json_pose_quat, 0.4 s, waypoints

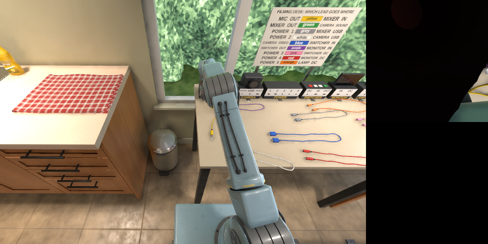R 776 62 857, 18 0 -98, -1 -100 0, 22. Base. Head 0 49. Camera 18 185 1468, 66 0 -75, 0 -100 0
{"arm": {"position": [0.776, 0.062, 0.857], "rotation": [0.002, 0.996, -0.003, 0.091], "gripper": 0.022}, "base": [0.000, 0.000, 0.000], "head": [0.001, 0.852]}

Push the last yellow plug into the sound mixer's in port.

{"arm": {"position": [0.728, 0.061, 0.890], "rotation": [0.009, 0.989, -0.133, 0.065]}, "head": [-0.001, 0.851]}
